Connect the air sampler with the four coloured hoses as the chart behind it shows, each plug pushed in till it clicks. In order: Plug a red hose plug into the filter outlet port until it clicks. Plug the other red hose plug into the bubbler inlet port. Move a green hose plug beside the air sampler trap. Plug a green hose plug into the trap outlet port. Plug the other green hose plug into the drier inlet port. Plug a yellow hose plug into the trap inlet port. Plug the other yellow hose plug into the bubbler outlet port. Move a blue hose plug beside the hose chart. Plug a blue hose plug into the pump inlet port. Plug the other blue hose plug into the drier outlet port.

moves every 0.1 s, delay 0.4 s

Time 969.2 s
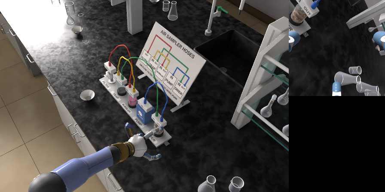C549 R508765417565550558576467444129t500428647i562536647m437536647e434683326

done
